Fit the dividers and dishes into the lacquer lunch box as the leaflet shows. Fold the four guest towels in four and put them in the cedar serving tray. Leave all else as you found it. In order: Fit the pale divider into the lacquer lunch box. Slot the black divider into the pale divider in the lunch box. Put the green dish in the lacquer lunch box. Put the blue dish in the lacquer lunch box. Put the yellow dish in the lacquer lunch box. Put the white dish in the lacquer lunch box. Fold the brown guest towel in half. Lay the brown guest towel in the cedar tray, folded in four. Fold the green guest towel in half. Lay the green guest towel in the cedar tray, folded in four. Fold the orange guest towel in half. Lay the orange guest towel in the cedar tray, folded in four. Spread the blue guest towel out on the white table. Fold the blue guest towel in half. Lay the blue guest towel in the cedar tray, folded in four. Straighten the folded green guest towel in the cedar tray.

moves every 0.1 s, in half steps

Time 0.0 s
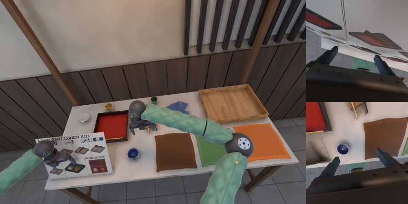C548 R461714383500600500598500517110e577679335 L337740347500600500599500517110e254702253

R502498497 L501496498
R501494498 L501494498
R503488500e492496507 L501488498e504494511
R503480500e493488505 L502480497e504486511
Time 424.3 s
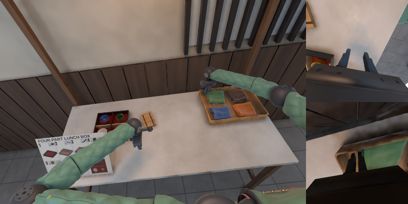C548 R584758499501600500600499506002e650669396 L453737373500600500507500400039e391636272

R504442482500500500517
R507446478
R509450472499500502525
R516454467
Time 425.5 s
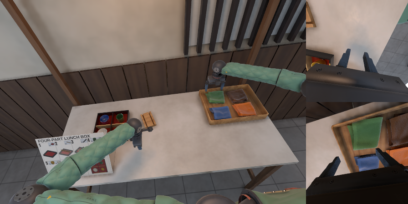C548 R591734482500600500600500506108e682656394 L453737373500600500507500400039e391636272

hold
hold
hold
R511490486 L504492495500500500505
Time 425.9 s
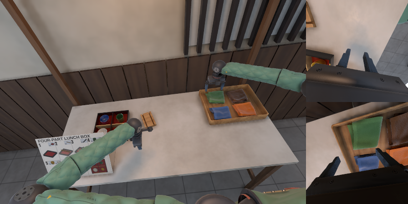C548 R591734481500600500600500506108e682656394 L453738373500600500507500400039e391636272

R521482470 L506486492500500500514
R532472454 L510480487
R537466443 L513476487500502500510
R542462437 L511474486
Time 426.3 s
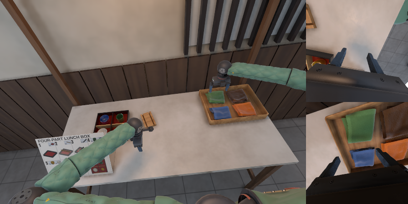C548 R598728472500600501600500506108e693653391 L455734371500600500506500400063e391636270

R541462435498498499500 L510474487500500500509
R539466434 L510476487
R541466435 L510478487500500500509
R544468435 L510476485
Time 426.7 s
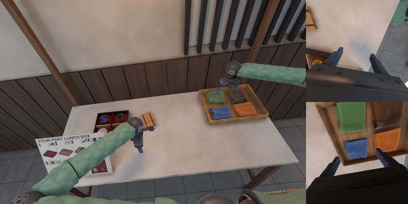C548 R606721458501600501600499507108e707649385 L456729369500600500506500400081e391636267

R544472435 L511476486499500502508
R545478433 L511476486
R549480432 L511476489500500500508
R546480432 L510476487
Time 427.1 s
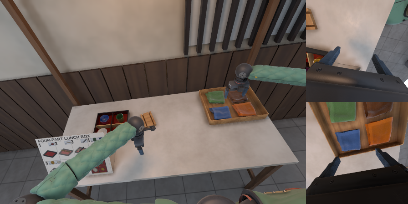C548 R615716444500600501600499507108e721647378 L458725366500600500506500400097e391636265

R545480433 L510478487500500500509
R545482433 L510478487
R546482435 L509478489500500500504
R537486450e533492475 L506482489
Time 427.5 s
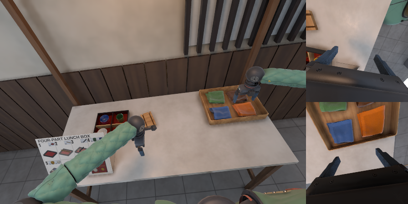C548 R624713431501600501600499507108e733645369 L460721364500600500506500400110e391635262

R523490467e518490486 L506488492
R511494483e505498497
hold
L501496498
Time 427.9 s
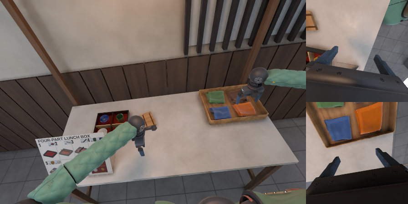C548 R626712428500600500600500507108e736644366 L460720364500600500506500400110e391635262

hold
L502496497
hold
R505496497
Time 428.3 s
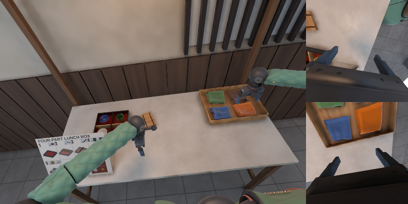C548 R626712428501600500600499507108e736644366 L460720364500600500506500400110e391635262

hold
hold
hold
hold
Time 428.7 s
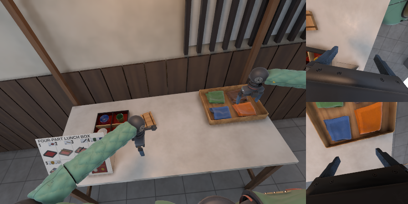C548 R626712428501600500600499507108e737644366 L460720364500600500506500400110e391635262

hold
hold
hold
hold
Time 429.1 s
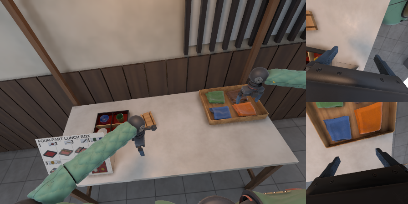C548 R626712428501600500600499507108e737644366 L460720364500600500506500400110e391635262

done
